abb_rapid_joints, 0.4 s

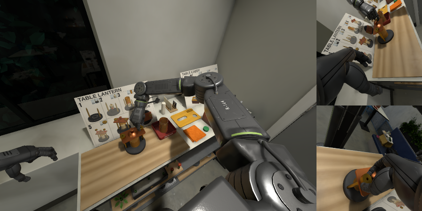R joints 97 36 -110 81 136 -78 -100, 487 -135 139, 1 1 -100, -69 73 0, 11, tips 14 23 104, 13 56 105, 6 38 52, -8 36 47, -18 35 43. L joints 117 76 -118 121 107 -50 -20, 440 235 206, 0 0 -100, -52 85 0, 60, tips 13 -3 105, 20 -76 105, 5 -76 105, -9 -34 55, -18 -33 50. Torso joints 771. Base. Camera 128 -41 591, 67 -37 -64, -49 -87 0
T_ROB_R: MoveAbsJ [96.5,36.1,-110.4,81.1,136.1,-77.5,-100.0], vmax, fine, tool0;
T_ROB_R: g_MoveTo 10.7;
T_ROB_R: Set_thumb [13.9,23.4,104.1];
T_ROB_R: Set_index [13.2,55.8,104.8];
T_ROB_R: Set_middle [5.6,37.7,52.5];
T_ROB_R: Set_ring [-8.2,36.0,47.1];
T_ROB_R: Set_little [-18.3,34.6,43.0];
T_ROB_L: MoveAbsJ [117.4,75.7,-118.3,120.7,107.1,-49.8,-20.1], vmax, fine, tool0;
T_ROB_L: g_MoveTo 60.2;
T_ROB_L: Set_thumb [12.9,-2.9,104.9];
T_ROB_L: Set_index [19.8,-75.9,105.3];
T_ROB_L: Set_middle [4.9,-75.5,105.4];
T_ROB_L: Set_ring [-8.7,-33.5,55.0];
T_ROB_L: Set_little [-18.1,-32.8,50.0];
Set_torso [770.6];
Set_base [0.0,0.0,0.0];

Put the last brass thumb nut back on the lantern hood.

T_ROB_R: MoveAbsJ [97.0,38.5,-110.7,83.9,135.9,-72.9,-94.1], vmax, fine, tool0;
T_ROB_R: g_MoveTo 0.0;
T_ROB_R: Set_thumb [14.5,36.5,100.1];
T_ROB_R: Set_index [14.5,43.2,101.3];
T_ROB_R: Set_middle [5.6,37.7,52.4];
T_ROB_R: Set_ring [-8.3,35.7,47.3];
T_ROB_R: Set_little [-18.0,34.5,43.6];
T_ROB_L: g_MoveTo 60.6;
T_ROB_L: Set_thumb [13.0,-3.0,104.9];
T_ROB_L: Set_index [19.6,-76.3,105.0];
T_ROB_L: Set_middle [4.9,-75.8,104.5];
T_ROB_L: Set_ring [-8.7,-33.7,54.3];
T_ROB_L: Set_little [-17.9,-32.8,50.0];
Set_base [-0.1,-0.1,0.0];
